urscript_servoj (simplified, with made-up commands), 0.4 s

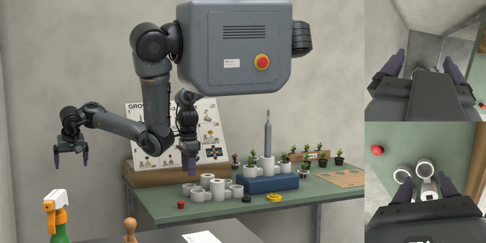R joints 74 4 -111 92 -68 -17 -92, 350 23 101, 0 0 -100, 100 0 0, 60. L joints 15 -11 38 104 56 -88 -95, 448 460 151, 43 0 -90, 0 -100 0, 94. Torso joints 559. Base. Camera -1333 606 624, 93 -31 -18, -32 -95 -2
right: servoj([1.2843, 0.0691, -1.9425, 1.6008, -1.1883, -0.2947, -1.6137])
right: rq_move(92)
left: servoj([0.2614, -0.1881, 0.6715, 1.8143, 0.9688, -1.5343, -1.6603])
left: rq_move(0)
set_torso([0.559])
set_base([0.000, 0.000, 0.0000])

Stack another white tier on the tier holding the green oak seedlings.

right: servoj([1.2433, 0.0588, -1.9746, 1.5441, -1.1374, -0.3149, -1.6593])
left: servoj([0.2603, -0.1878, 0.6718, 1.8152, 0.9688, -1.5357, -1.6606])
set_base([0.000, 0.000, 0.0002])
